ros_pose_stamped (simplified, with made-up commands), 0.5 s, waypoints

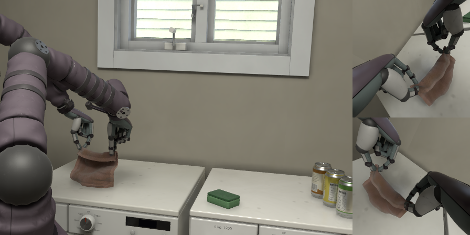R 501 337 135, -8 6 -99, 68 73 -1, 0, tips 15 31 140, 16 48 141, 7 38 66, -9 36 58, -23 35 52. L 437 462 136, 1 -11 -99, -99 -12 0, 0, tips 16 -27 139, 20 -43 140, 7 -38 66, -9 -36 58, -23 -35 52. Camera -119 -981 467, 56 82 -14, 83 -56 4
right_pose: {position: {x: 0.5007, y: 0.3368, z: 0.1352}, orientation: {x: -0.367, y: -0.929, z: -0.014, w: 0.049}}
right_gripper: {position: 0.0000}
right_thumb: {thumb_x: 0.0153, thumb_y: 0.0313, thumb_z: 0.1401}
right_index: {index_x: 0.0157, index_y: 0.0476, index_z: 0.1410}
right_middle: {middle_x: 0.0068, middle_y: 0.0377, middle_z: 0.0656}
right_ring: {ring_x: -0.0090, ring_y: 0.0362, ring_z: 0.0575}
right_little: {little_x: -0.0227, little_y: 0.0354, little_z: 0.0516}
left_pose: {position: {x: 0.4367, y: 0.4618, z: 0.1357}, orientation: {x: 0.749, y: -0.661, z: 0.039, w: 0.037}}
left_gripper: {position: 0.0000}
left_thumb: {thumb_x: 0.0159, thumb_y: -0.0270, thumb_z: 0.1393}
left_index: {index_x: 0.0205, index_y: -0.0427, index_z: 0.1404}
left_middle: {middle_x: 0.0068, middle_y: -0.0377, middle_z: 0.0657}
left_ring: {ring_x: -0.0089, ring_y: -0.0360, ring_z: 0.0576}
left_little: {little_x: -0.0234, little_y: -0.0352, little_z: 0.0523}

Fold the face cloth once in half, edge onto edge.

right_pose: {position: {x: 0.5618, y: 0.3674, z: 0.0754}, orientation: {x: -0.367, y: -0.929, z: -0.019, w: 0.050}}
right_gripper: {position: 0.0006}
right_thumb: {thumb_x: 0.0168, thumb_y: 0.0492, thumb_z: 0.1345}
right_index: {index_x: 0.0180, index_y: 0.0317, index_z: 0.1333}
right_middle: {middle_x: 0.0068, middle_y: 0.0376, middle_z: 0.0651}
right_ring: {ring_x: -0.0090, ring_y: 0.0362, ring_z: 0.0574}
right_little: {little_x: -0.0227, little_y: 0.0354, little_z: 0.0515}
left_pose: {position: {x: 0.4977, y: 0.4924, z: 0.0760}, orientation: {x: 0.749, y: -0.661, z: 0.040, w: 0.034}}
left_gripper: {position: 0.0002}
left_thumb: {thumb_x: 0.0161, thumb_y: -0.0424, thumb_z: 0.1352}
left_index: {index_x: 0.0185, index_y: -0.0289, index_z: 0.1331}
left_little: {little_x: -0.0235, little_y: -0.0353, little_z: 0.0523}
